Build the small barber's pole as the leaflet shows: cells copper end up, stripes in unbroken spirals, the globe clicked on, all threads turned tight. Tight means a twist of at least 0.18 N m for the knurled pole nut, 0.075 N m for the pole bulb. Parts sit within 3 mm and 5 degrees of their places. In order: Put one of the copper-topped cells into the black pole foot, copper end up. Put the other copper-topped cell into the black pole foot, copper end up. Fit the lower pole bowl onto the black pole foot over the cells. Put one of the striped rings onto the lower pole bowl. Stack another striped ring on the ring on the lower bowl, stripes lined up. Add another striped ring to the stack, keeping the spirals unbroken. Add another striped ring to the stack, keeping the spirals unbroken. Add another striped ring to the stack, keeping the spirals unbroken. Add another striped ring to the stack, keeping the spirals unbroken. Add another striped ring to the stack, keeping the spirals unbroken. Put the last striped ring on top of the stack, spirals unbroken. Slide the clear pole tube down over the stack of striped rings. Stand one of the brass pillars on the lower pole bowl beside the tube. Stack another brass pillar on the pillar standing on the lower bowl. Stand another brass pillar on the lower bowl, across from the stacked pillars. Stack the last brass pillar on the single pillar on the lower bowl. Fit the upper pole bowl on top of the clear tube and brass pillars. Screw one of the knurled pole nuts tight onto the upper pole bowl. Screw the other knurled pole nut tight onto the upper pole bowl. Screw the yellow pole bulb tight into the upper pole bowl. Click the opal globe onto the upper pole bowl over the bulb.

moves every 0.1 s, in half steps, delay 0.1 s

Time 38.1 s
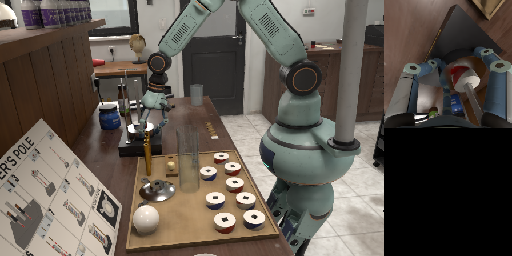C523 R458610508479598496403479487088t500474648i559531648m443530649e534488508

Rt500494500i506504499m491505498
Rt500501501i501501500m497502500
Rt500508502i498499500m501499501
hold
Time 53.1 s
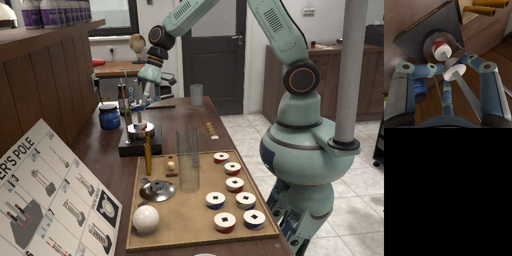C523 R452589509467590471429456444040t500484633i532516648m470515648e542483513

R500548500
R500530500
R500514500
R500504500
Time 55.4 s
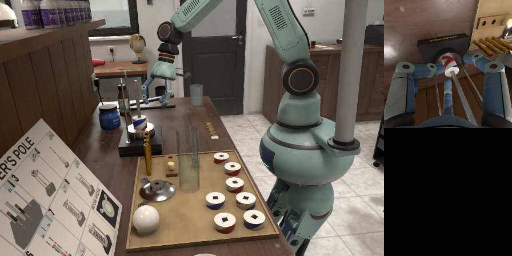C523 R469587513481594473458467415051t500485632i537521647m463521647e550478513

R568520428512442491500
R562520427510442493500
R560520429506442494500
R558520427504442492500
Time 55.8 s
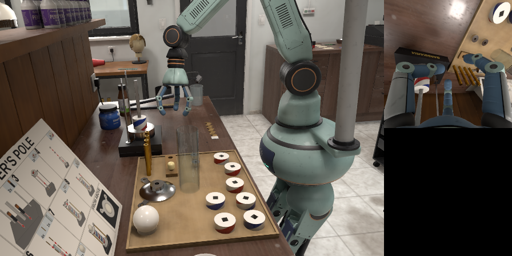C523 R484591498496597476498476403051t500485632i537522647m463521647e555476508

R558520427501442490500
R558520429499442490500
R558520429495442490500
R558522427494442492500
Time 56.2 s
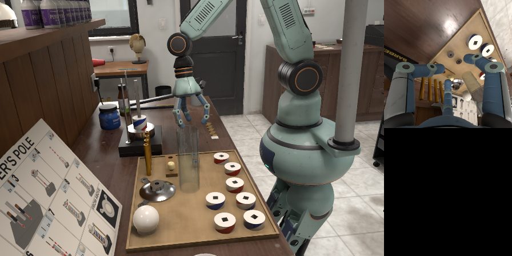C523 R498595482513597480539476411051t500485632i537522647m463521647e555476503

R562522423491444490500
R564522423489444489500
R562522423487446491500
R560524425487452491500
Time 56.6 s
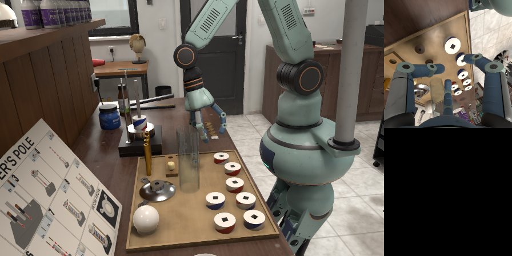C523 R512600466528594483570467437051t500485632i537522647m463521647e552477497

R555538433487456491500
R541552448486462491500
R522556469490476495500
R505550490494490498500
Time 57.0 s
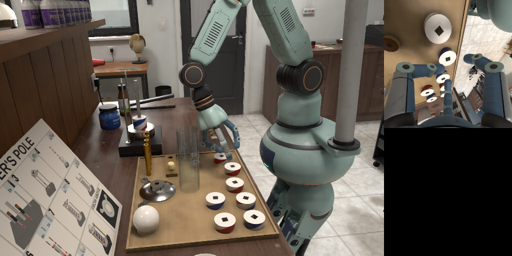C523 R523609453539591485584458465051t500485632i537522647m463521647e547482488

R500530500
R500510502500500500500
R500500500500500500500
hold
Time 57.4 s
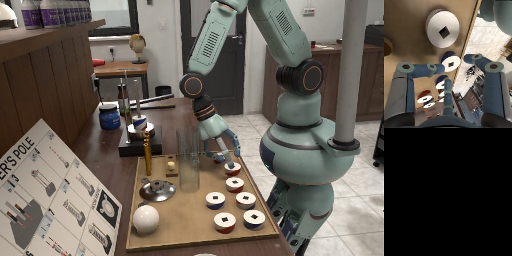C523 R523614452540590485584457468051t500485632i537522647m463521647e542485485

R500502500
R500514502
R500526500
R500532500
R500530500
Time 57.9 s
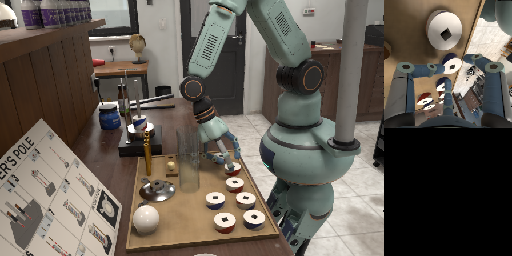C523 R523617452540590485584457468051t500485632i537522647m463521647e540487484

R500518500
hold
hold
R500500500
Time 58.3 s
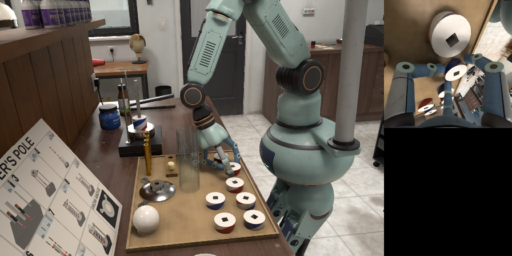C523 R523621452540590485584457468051t500485632i537522647m463521647e537489483

Ri494496500m506496500
Ri495497501m505497501
Ri495497501m505497501
Ri495497500m505497500
Ri494496500m506497500
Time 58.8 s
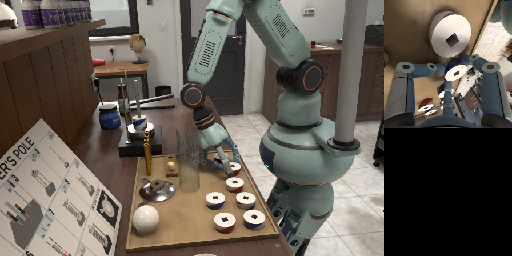C523 R523621452540590485584457468044t500485632i533519648m467519648e537489483

Ri494496499m507497499
Ri493496499m507497499
Ri493497499
Rm506498499
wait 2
R500482500
R498460502500502500500
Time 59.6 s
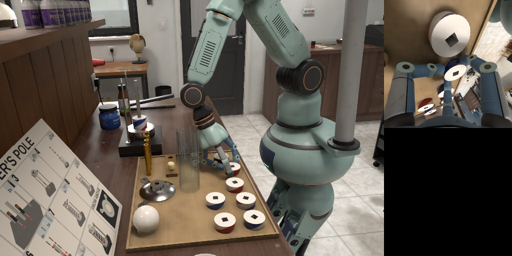C523 R523621452540590485584457468041t500484633i531516648m469516648e537489483

R491438511502512502500
R479422521506524506500
R460424536508534506500
R440434549508538506500
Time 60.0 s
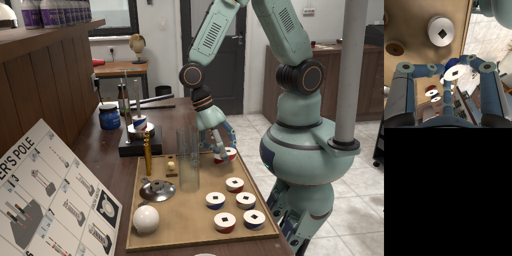C523 R519606455535592482581461456040t500484633i531515648m469516648e546482488

R431440558508540506500
R431442558506544506500
R433442558506546506500
R433442558506548508500
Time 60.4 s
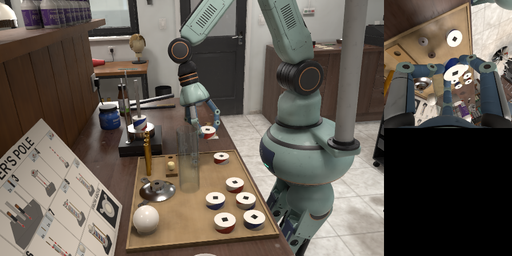C523 R504593468524594477563467430040t500484633i531515648m469516648e553477497

R433442556504548506500
R433442556502548506500
R431442558500550504500
R433442558498550504500
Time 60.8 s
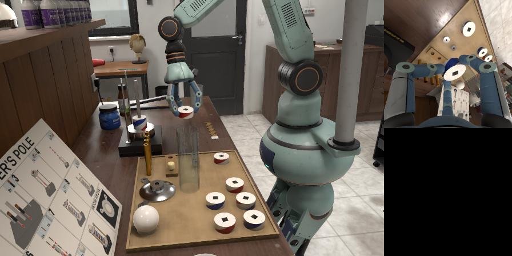C523 R489580480511596473535471411040t500484633i531515648m469516648e557475503

R433442558496550504500
R435444555494550502500
R433444558492548502500
R431442558492546502500
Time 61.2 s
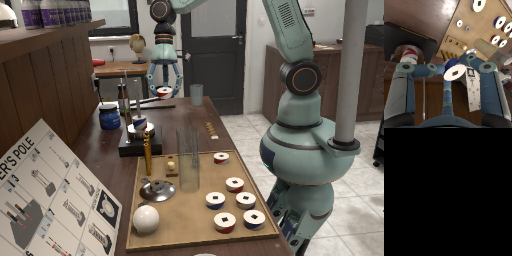C523 R474567493498595468499468405040t500484633i531515648m469516648e556475507

R431442558492544502500
R431444556490542503500
R435454555490538501500
R439470551490532501500
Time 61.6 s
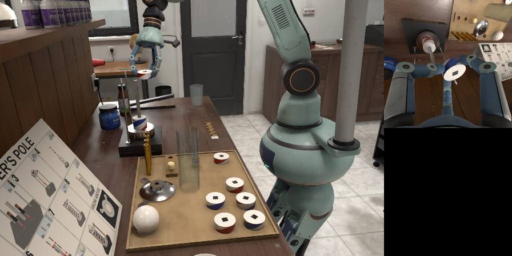C523 R458555505485592464469461413040t500484633i531515648m469516648e552477511

R460502532492522500500
R485528513494514500500
R498524502498508502500
R500508500
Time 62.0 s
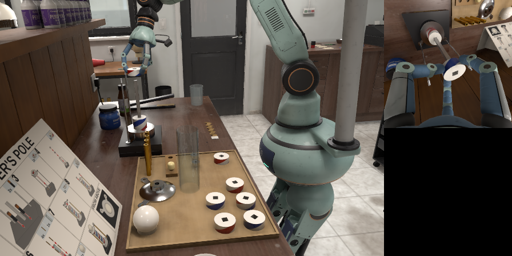C523 R451556511480590462456457421040t500484633i531515648m469516648e546480515

hold
hold
R500508498
R500514494500502498500
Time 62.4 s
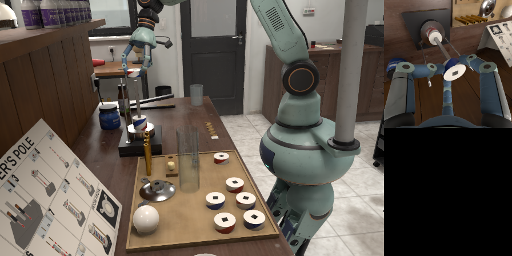C523 R450557511479590462456457421040t500484633i531515648m469516648e547480515

R500516494
R500514496
R500512500
R500510500
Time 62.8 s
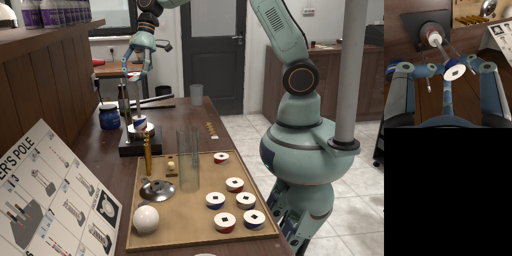C523 R450560510480590462455457422040t500484633i531515648m469516648e546481514

R500510500
R500514500
R500526500
R500540500
